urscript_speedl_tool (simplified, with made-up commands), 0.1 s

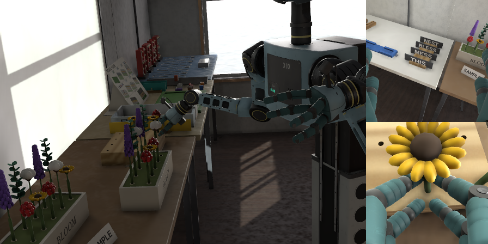R -158 658 2049, -74 66 15, 20 -1 98, 6, tips 19 -11 132, 19 11 132, -19 10 131, -19 -10 131. L 190 315 1000, -95 23 -20, -24 -13 96, 112, tips 19 66 131, 19 -66 131, -19 -66 131, -19 66 131. Base. Camera 752, -2 29 96, 100 8 0

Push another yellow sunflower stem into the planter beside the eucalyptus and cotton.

right: speedl(in_tool([0.000, 0.000, 0.000, 0.00, 0.00, 0.00]), a=5)
right: rq_move(243)
right: set_thumb([0.000, -0.024, -0.003])
right: set_index([0.000, 0.000, 0.000])
right: set_middle([0.000, -0.014, 0.000])
right: set_ring([0.000, 0.014, 0.000])
left: speedl(in_tool([0.000, 0.000, 0.000, 0.00, 0.00, 0.00]), a=5)
left: rq_move(0)
left: set_thumb([0.000, 0.000, 0.000])
left: set_index([0.000, 0.000, 0.000])
left: set_middle([0.000, 0.000, 0.000])
left: set_ring([0.000, 0.000, 0.000])
set_base([0.000, 0.000, 0.00])
